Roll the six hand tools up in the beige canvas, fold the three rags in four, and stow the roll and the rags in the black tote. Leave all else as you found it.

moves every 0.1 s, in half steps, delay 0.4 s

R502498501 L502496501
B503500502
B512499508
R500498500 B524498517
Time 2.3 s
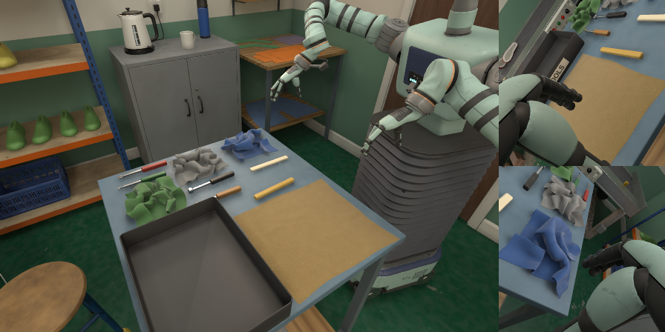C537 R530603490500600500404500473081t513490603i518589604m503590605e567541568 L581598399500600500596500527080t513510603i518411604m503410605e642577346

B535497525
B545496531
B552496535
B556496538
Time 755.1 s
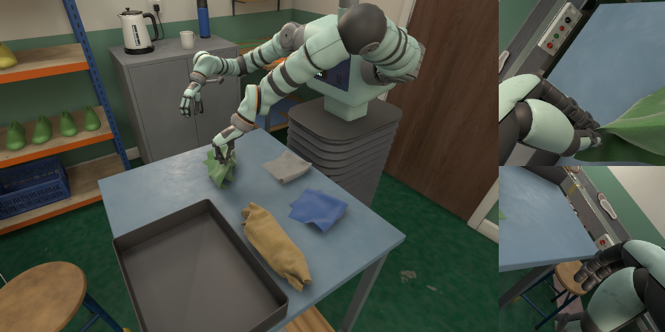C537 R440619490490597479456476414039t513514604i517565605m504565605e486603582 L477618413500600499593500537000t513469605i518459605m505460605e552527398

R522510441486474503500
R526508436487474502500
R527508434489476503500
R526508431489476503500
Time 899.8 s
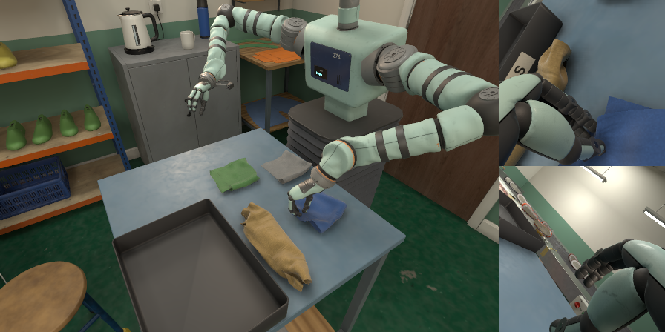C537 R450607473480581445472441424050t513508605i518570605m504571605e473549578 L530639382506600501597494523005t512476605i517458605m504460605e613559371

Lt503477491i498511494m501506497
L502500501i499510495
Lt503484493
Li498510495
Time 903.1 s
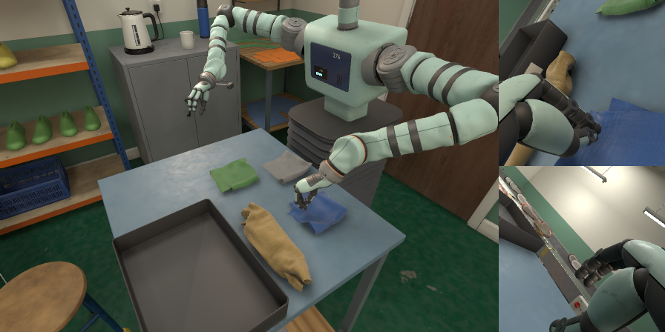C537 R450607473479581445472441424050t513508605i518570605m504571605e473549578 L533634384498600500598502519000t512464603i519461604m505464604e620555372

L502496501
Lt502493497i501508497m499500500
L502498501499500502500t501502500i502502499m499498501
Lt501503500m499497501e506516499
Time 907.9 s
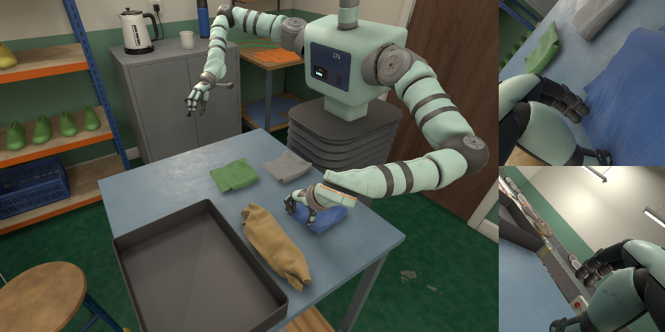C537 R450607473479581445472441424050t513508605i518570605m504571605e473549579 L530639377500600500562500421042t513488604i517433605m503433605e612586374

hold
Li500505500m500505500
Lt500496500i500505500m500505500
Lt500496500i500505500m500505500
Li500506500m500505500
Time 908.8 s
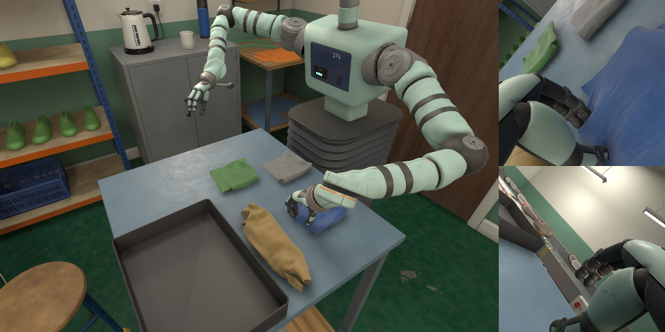C537 R450607473479581445472441424050t513508605i518570605m504571605e473549578 L530639377500600500562500421030t513483604i517440606m503441605e612586374

Lt500495500i500506500m500505500
Lt500495500i500507500m500505500
Lt500495500i500507500m500505500
Lt500494500i500508499m500505500
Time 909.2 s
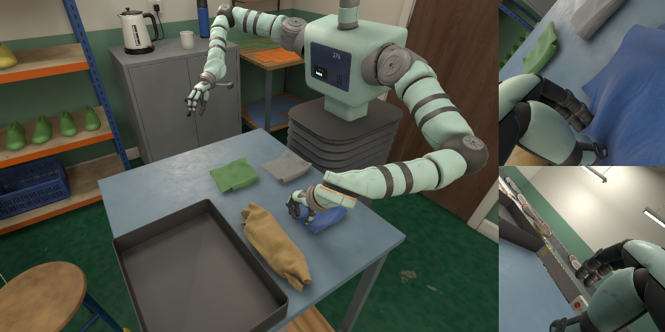C537 R450607473479581445472441424050t513508605i518570605m504571605e473549578 L530639377500600500562500421020t513480604i518447606m504447605e612586374

Lt500494500i500508498m500505500
Lt500493500m500506500
Lt500492500m500506500
Lt501492498i499505498m500502499
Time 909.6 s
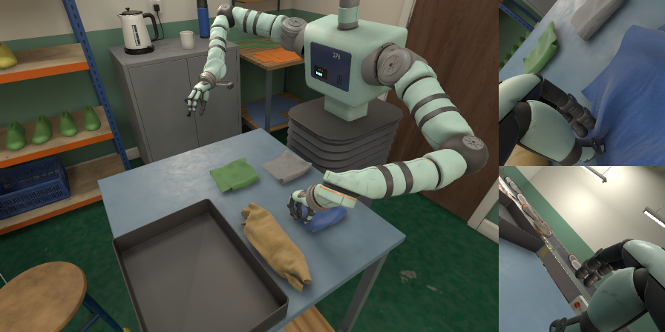C537 R450607473479581445472441424050t513508605i518570605m504571605e473549578 L530639377500600500562500421010t513476605i518454606m504453605e612586374

Lt501483494i498510496m500505497
Lt502476490i497514493m501508495
Lt503474490i497515493
hold
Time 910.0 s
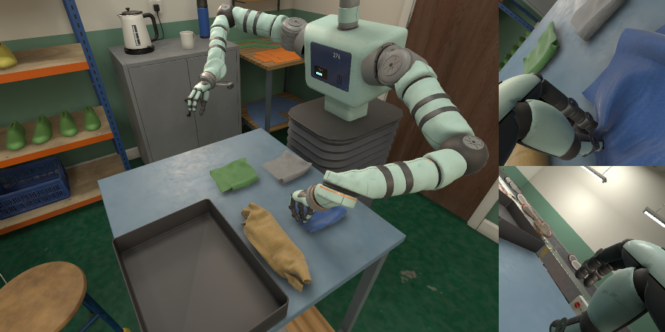C537 R450607473479581445472441424050t513508605i518570605m504571605e473549578 L530639377500600500562500421001t512473606i519459605m503459606e612586374

hold
hold
hold
hold
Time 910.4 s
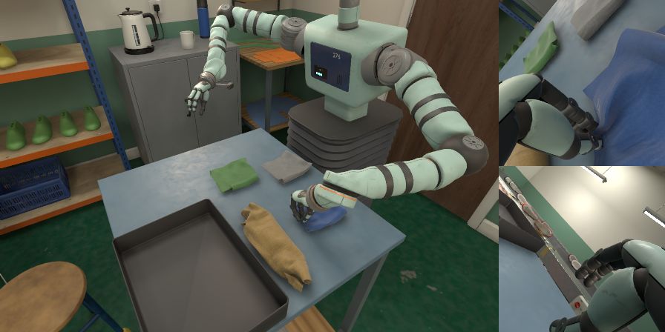C537 R450607473479581445472441424050t513508605i518570605m504571605e473549578 L530639377500600500562500421000t513472605i518460605m506461605e612586374

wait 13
L502498501
hold
hold
hold
hold
L502490504
L506482506
L509476508
L513474510500502500500
L514476511
L514478511
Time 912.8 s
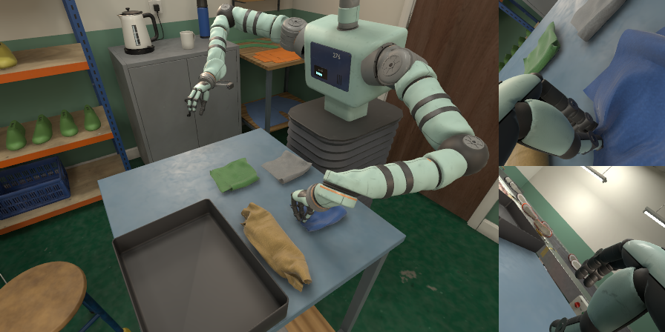C537 R450607473479581445472441424050t513508605i518570605m504571605e473549579 L530638377500600500562500421000t513472605i518460605m506461605e613586374

L515480514500502500500
L517482515
L518482516500502500500
L518482516500504500500
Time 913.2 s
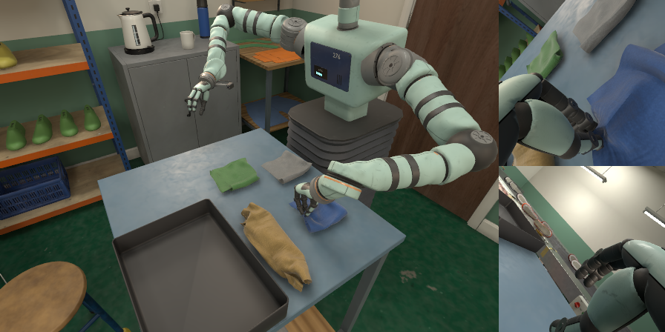C537 R450607473479581445472441424050t513508605i518570605m504571605e473549579 L533633379500600500561500421000t513472605i518460605m506461605e616582374

L517484515
L513488513
L507492507
hold
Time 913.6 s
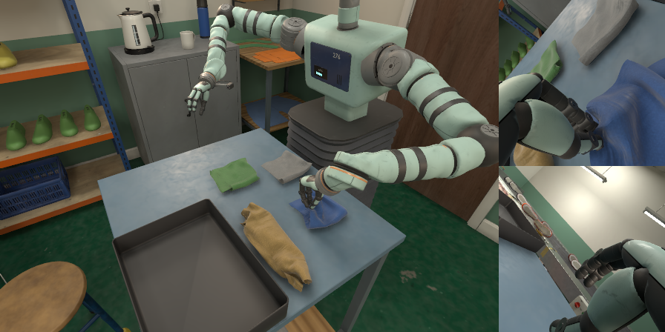C537 R450607473479581445472441424050t513508605i518570605m504571605e473549579 L536630382500600500560500420000t513472605i518460605m506461605e620578374

hold
hold
L497500501502504501500
L494506499505506503500
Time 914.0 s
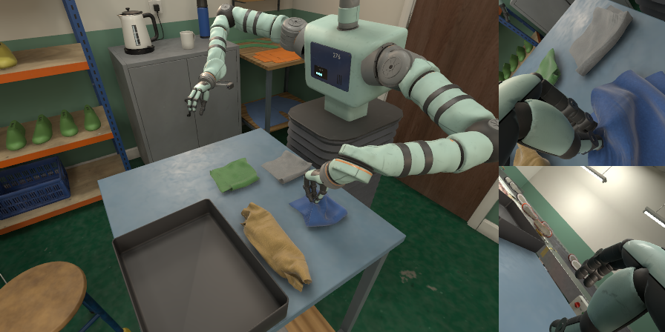C537 R450607473479581445472441424050t513508605i518570605m504571605e473549579 L538628384500600500559500419000t513472605i518460605m506461605e622577374

L489510498505506503500
L489510498505506503500
L489510498505506503500
L489510498504506505500
L492508497504506505500
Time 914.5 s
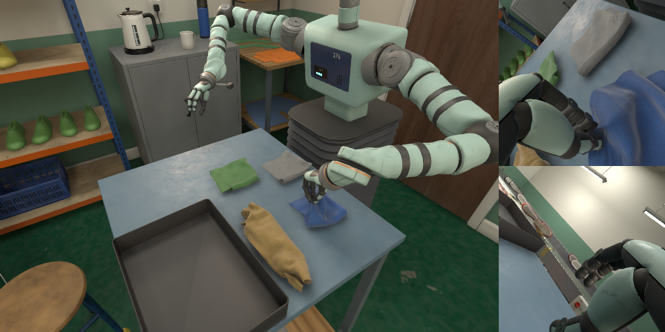C537 R450607473479581445472441424050t513508605i518570605m504571605e473549579 L537629384499600502557503418000t513472605i518460605m506461605e619579374

L495508497507506504500
L495508497507504504500
L495508497505504503500
L495508497505504503500
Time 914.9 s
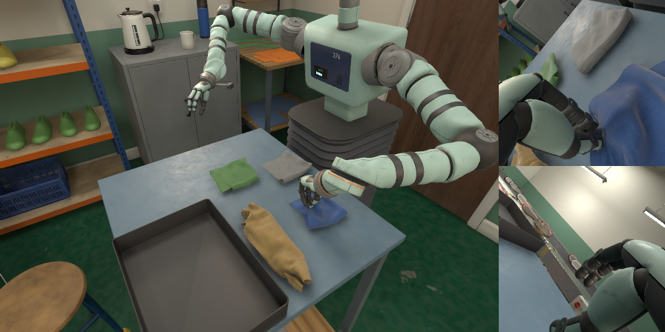C537 R450607473479581445472441424050t513508605i518570605m504571605e473549579 L535632383496600506553507415000t513472605i518460605m506461605e617583374

L497508498505504503500
L497506498505504503500
L497504498503504502500
hold
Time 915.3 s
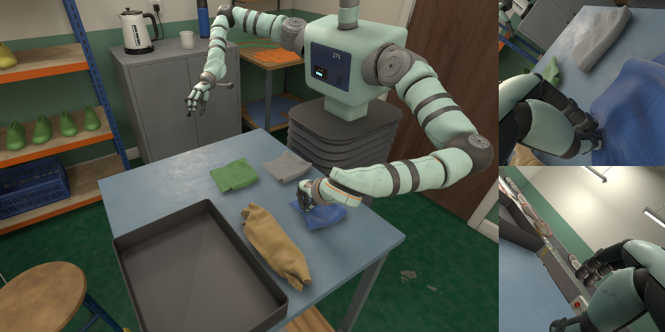C537 R450607473479581445472441424050t513508605i518570605m504571605e473549579 L533635382494599511549513414000t513472605i518460605m506461605e614587375

hold
hold
L501496503t502478491i498512494m498505497
Lt501493497i500496500m498493500
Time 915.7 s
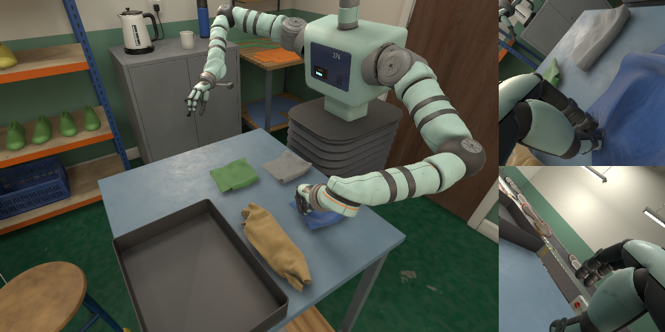C537 R450607473479581445472441424050t513508605i518570605m504571605e473549579 L532636382492599515546517413000t513472605i518460605m506461605e612588375

L500496504t500511499i500480501m499481501
L499496506t500518500i500477501m499473501
L499496506t500520500i499478499m499479500
L499496506t500511500i499488499
hold
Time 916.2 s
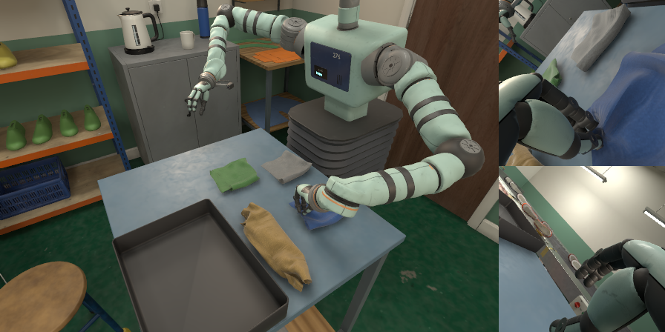C537 R450607473479581445472441424050t513508605i518570605m504571605e473549579 L532636382492599515546517413000t513471605i519458605m504459605e612589375

L500496504t500501500i500499500m500499500
L499496506
L499496506
L500496504
